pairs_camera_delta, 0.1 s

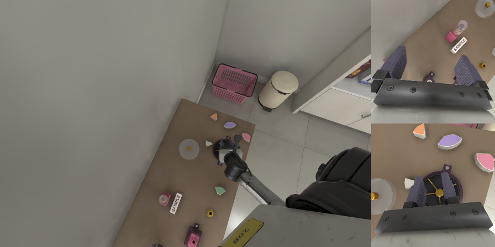R 198 103 871, -3 -48 88, 100 -4 1, 32. L -153 442 597, -19 -43 88, 97 -24 9, 94. Base. Head -39 69. Camera 933, 0 -36 -93

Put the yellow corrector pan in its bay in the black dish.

R: position x=-48 y=-12 z=+10 rotation rx=+2.5 ry=+0.1 rz=+1.0 grip=+21 | L: position x=-1 y=+0 z=+0 | base forward=+0 left=+0 turn_left=+0.0 | head pan=+0.2 tilt=+0.0
